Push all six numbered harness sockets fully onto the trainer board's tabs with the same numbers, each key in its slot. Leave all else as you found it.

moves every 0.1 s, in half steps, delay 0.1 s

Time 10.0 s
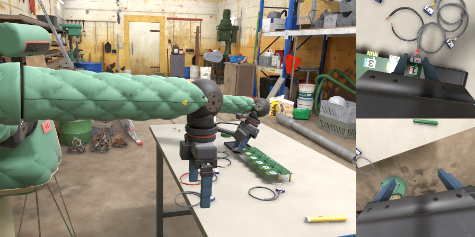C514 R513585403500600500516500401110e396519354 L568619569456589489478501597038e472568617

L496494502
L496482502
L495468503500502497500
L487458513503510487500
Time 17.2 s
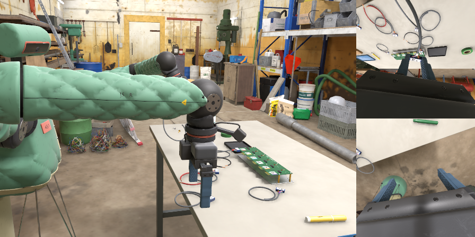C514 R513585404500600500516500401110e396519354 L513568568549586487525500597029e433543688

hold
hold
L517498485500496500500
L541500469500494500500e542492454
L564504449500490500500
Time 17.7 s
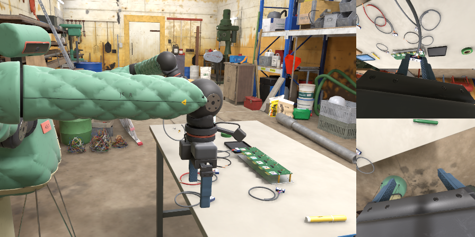C514 R512584404500600500516500401110e396519354 L514568567549586488524500597029e435543686

L579504437500486500500
R497496500 L588506429500482500500
L592504427500480497500e572494391
L594504427500478497500e569494386
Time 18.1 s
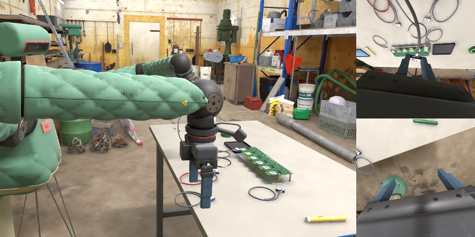C514 R513585403500600500516500401110e396519354 L530569554549587493514500599029e448541670

L592504430500478497500e563498384
L593510429500478500500e559506378
R496496502 L592518430501480498500e555512375
L583544441500480497500e546528388
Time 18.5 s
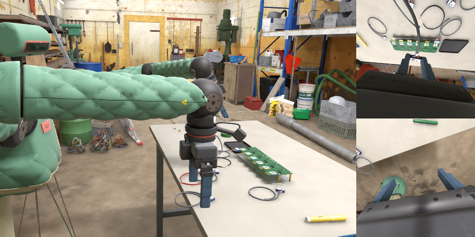C514 R513585403500600500516500401110e396519354 L551572538549587501498500600029e460539646

L571572457500480497500e538544405
L550594479500482497500e528556433
L531608497500484497500e522560454
L519616508498490499500e514568476
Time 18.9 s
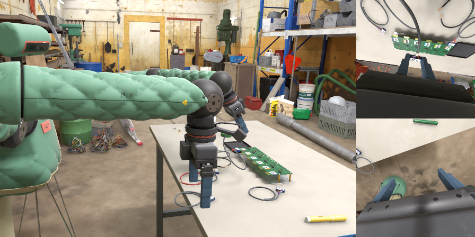C514 R513585403500600500516500401110e396519354 L567587528549587509484499599029e468546628

L514610511e512566482
L514594511
L515574510
L517548508
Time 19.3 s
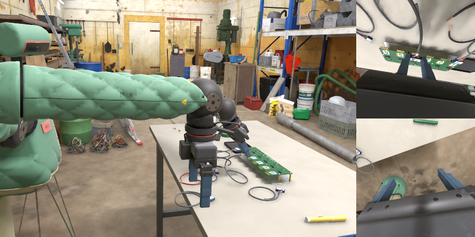C514 R513584404500600500516500401110e396519354 L571611529548587510479500598029e469558626

L514528508
L508510506
hold
hold
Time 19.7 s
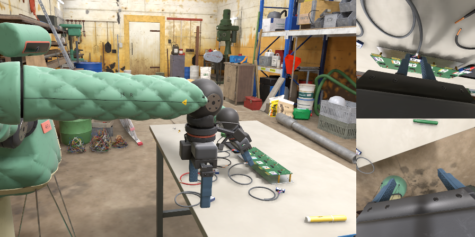C514 R513584404500600500516500401110e396519354 L575619531549587510479500598029e470563626

hold
hold
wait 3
L498494499501500496500
L498494499502500491500
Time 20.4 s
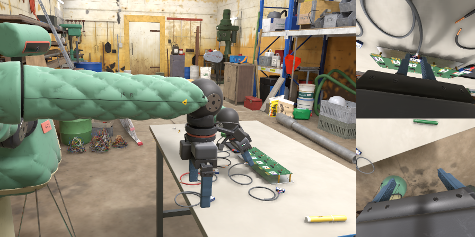C514 R513584404500600500516500401110e396519354 L575618531549587510479500598029e470563626

L502496501
L506496505
L507496503
L509498505501500498500
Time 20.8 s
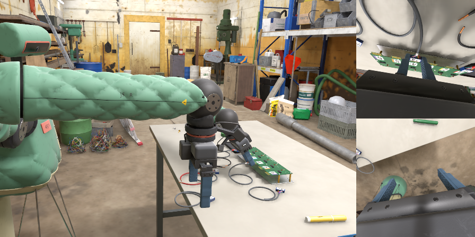C514 R513584404500600500516500401110e396519354 L576618531552585511479500598029e470563626

L509498505
L515496504500500497500
L516496505501500496500e505502478
L518496507
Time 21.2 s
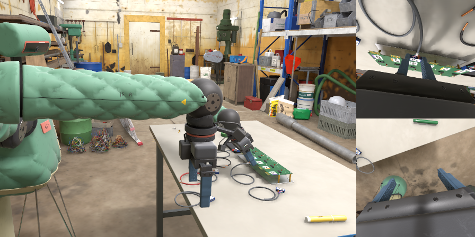C514 R512584404500600500516500401110e396519354 L577618531552585512479499598029e470563624

L515496504499502494500
hold
L503496503500500497500
L497496500498500499500
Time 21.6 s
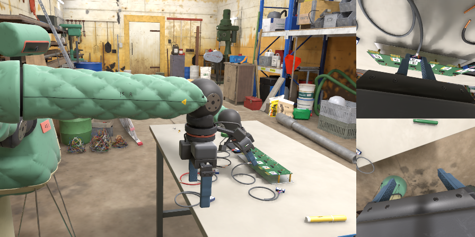C514 R513584404500600500516500401110e396518354 L578618531552585512479499598029e470562624

L496496499
hold
hold
hold
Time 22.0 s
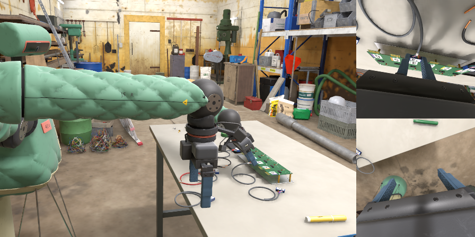C514 R513585404500600500516500401110e396519354 L578618531552584512479499598029e470562624

hold
L496496499499500502510
L496496499499500502507
hold
hold
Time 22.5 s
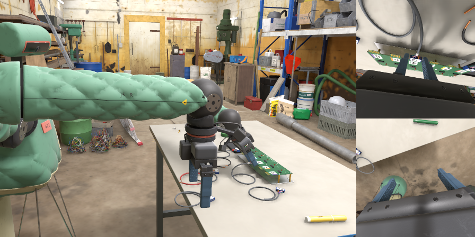C514 R513585404500600500516500401110e396519354 L578618531552585512479500598039e470562624

L497492503
L497482503
L495468503499502502500
L481454511498506512500
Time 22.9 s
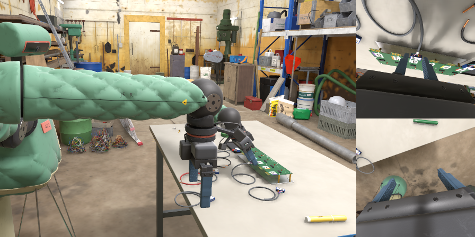C514 R513585404500600500516500401110e396519354 L578615531552585511480500598036e470561625

L464448522496510525500
L437460540493514538500e492490529
L415480558492516548500
L407494561493518551500
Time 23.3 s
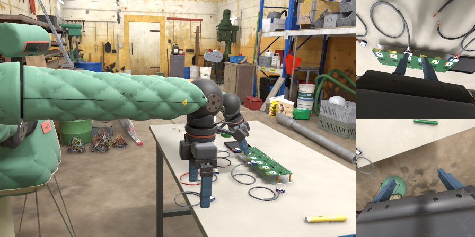C514 R513585404500600500516500401110e396519354 L568608537534594505487500599036e468558631

L406502563495520555500
L410504558497520554500
L407502561501520557500e495518516
Re515490507 L406510563502520555500e495514516
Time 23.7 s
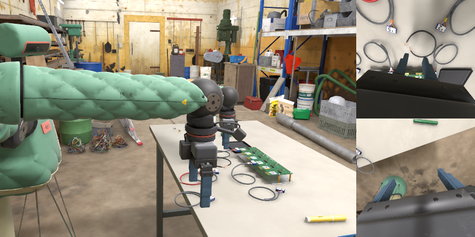C514 R513584404500600500516500401110e396519354 L549609550496600500502501600036e465561642

L409518563504518552500e494492513
L427536549505516545500e498478499
L451544535504512537500e508480481
L471548520503508525500e511490473
